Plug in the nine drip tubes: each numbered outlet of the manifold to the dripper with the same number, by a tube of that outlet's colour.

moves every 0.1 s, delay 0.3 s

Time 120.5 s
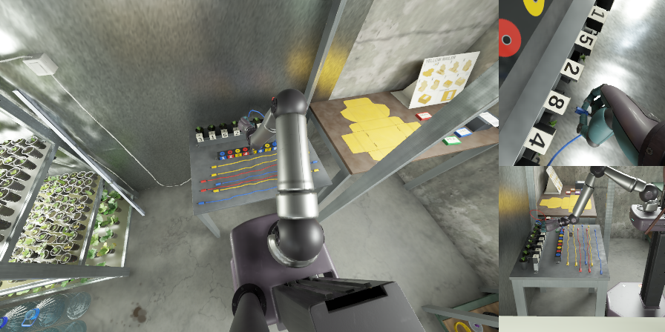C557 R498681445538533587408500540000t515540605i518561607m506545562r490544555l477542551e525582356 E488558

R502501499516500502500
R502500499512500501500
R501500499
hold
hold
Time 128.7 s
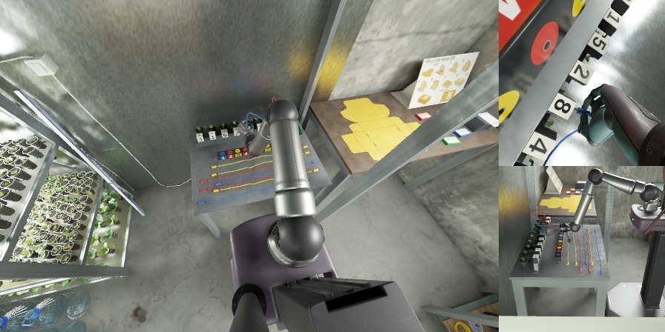C557 R497684446538514591408498539000t513541605i518562608m506545563r490543555l478542550e522592360 E488558

R500494500
hold
R500495499
hold
hold
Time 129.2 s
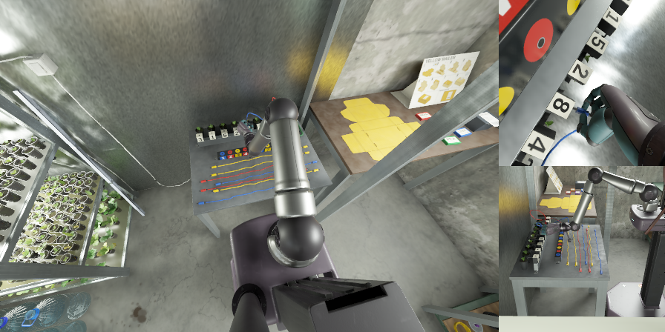C557 R497683445539515591408500539000t515540605i518561608m506545563r490543555l478542550e521591358 E488558

hold
R503499499501500501500t504520486i504480487
R504499498503500503500t506526480i506475482
R506499498504500504500i506474481
R506500498t507526480
R504502499502500502500
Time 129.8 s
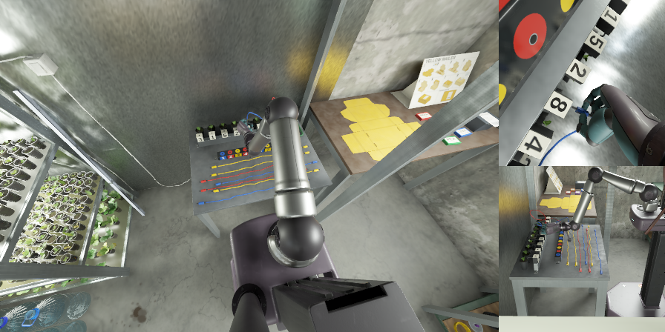C557 R497682445539514591408499539000t515540605i518561608m506545563r490543555l478542550e521590358 E488558

R502503499
R501505499e503508502
R501504499
R501504499
R501504499
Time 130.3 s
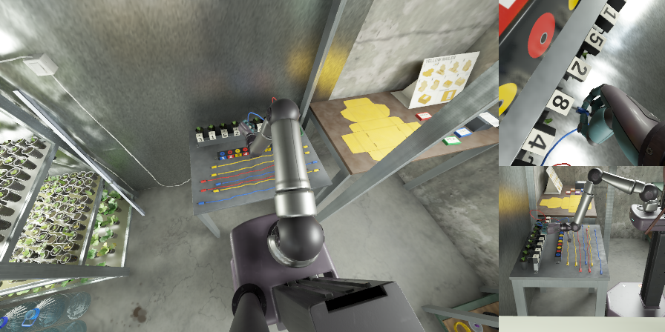C557 R498682445538512592408495539000t514541605i518562608m506545563r490543555l478542550e523592359 E488558

R501506498
R501507498
R501508498500500500500
R502508498
R502508497
